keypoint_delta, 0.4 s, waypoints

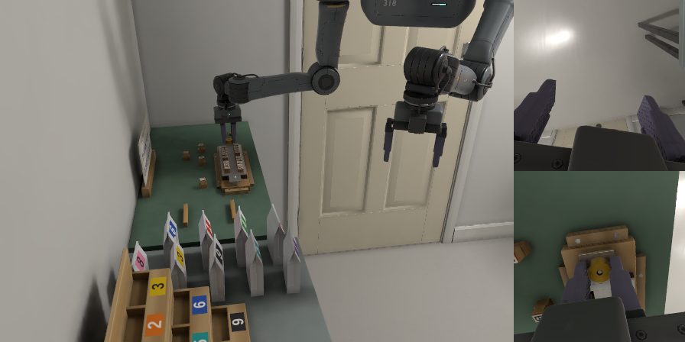R -120 716 1542, 0 100 0, 99 0 17, 25. L 335 482 920, 0 100 0, -95 0 30, 94. Base. Camera 773, -1 48 87, 100 2 0

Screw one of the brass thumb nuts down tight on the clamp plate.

R500500501519500532479500467 L500500500 B500500500
